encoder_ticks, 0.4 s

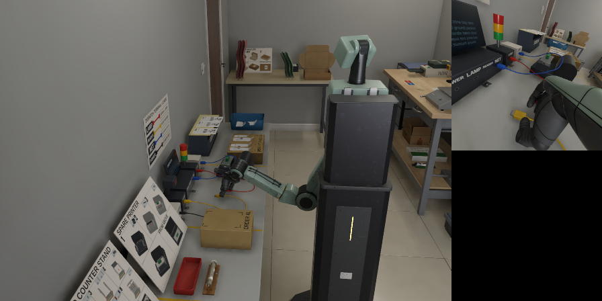R joints -82 17 99 -32 -88 78, 265 582 23, -2 36 -93, 100 6 0, 14, tips 23 33 129, 23 80 130, 8 52 90, -13 49 79. Torso joints 576. Base. Camera -1513 277 1059, 90 14 -40, 14 -99 -3
1118,2241,3178,1685,1048,2938,14,23,33,129,23,80,130,8,52,90,-13,49,79,576,0,0,2048

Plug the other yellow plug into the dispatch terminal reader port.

1116,2242,3127,1681,1091,2968,15,23,33,129,23,80,130,7,52,89,-13,49,79,577,0,0,2048
